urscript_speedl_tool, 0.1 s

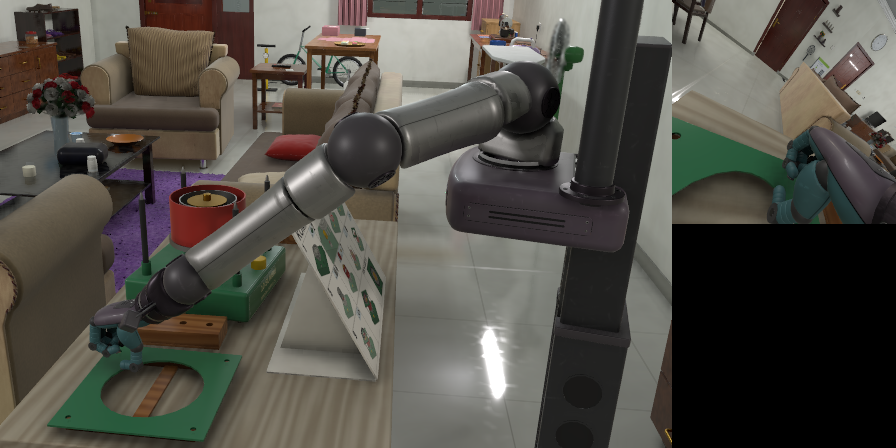R -361 638 1026, -20 98 8, -91 -21 36, 8, tips 16 17 107, 20 35 82, 6 44 74, -9 31 73, -21 39 59. Base. Camera 666, 1 35 94, 100 -3 0

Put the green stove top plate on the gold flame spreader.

speedl(in_tool([-0.004, -0.014, 0.053, -0.04, 0.00, 0.05]), a=5)
rq_move(236)
set_thumb([0.000, 0.000, 0.000])
set_index([0.000, 0.000, 0.000])
set_middle([0.000, 0.000, 0.000])
set_ring([0.000, 0.000, 0.000])
set_little([0.000, 0.000, 0.000])
set_base([0.000, 0.000, 0.00])
